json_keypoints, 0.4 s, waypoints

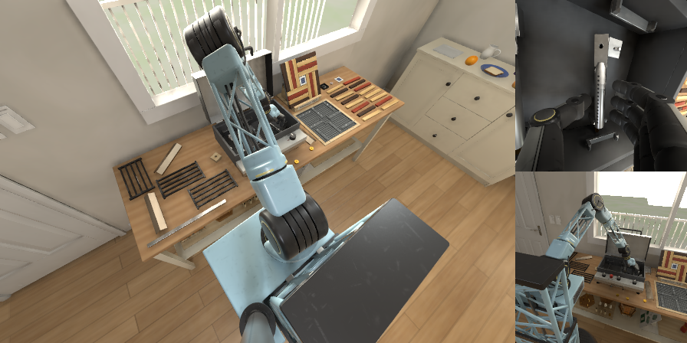R 627 -445 106, 2 -45 -89, 9 -89 45, 33, tips 0 -29 176, 30 27 178, 0 27 178, -30 27 178. Base. Camera -4 162 955, 42 -32 -85, -60 -80 0
{"arm": {"points": [624.7, -390.9, 212.8, 624.8, -421.0, 93.6, 629.6, -468.5, 117.5], "thumb": [0.0, -29.4, 175.9], "index": [30.3, 27.3, 178.1], "middle": [0.0, 27.4, 177.8], "ring": [-30.3, 27.3, 178.2]}, "base": [0.0, 0.0, 0.000]}

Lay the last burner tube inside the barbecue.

{"arm": {"points": [624.6, -395.9, 191.5, 624.4, -430.1, 73.4, 629.8, -476.4, 98.8], "thumb": [0.0, -28.5, 175.9], "index": [30.3, 27.4, 178.0], "middle": [0.0, 27.5, 177.8], "ring": [-30.3, 27.1, 178.0]}}
